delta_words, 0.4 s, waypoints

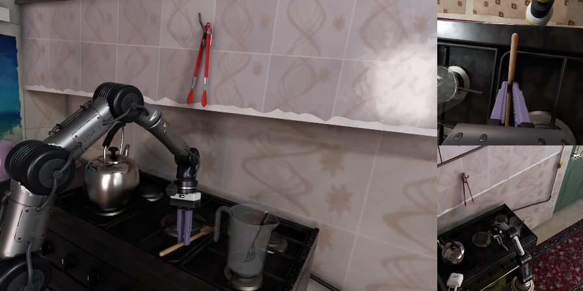R -50 456 727, 7 96 -26, -88 18 44, 11. Camera 507, 2 22 97, 99 -11 0

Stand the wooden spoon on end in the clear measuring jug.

R left 27 up 25 near 51 tipaway 2 ccw 3 tipright 1 close 11
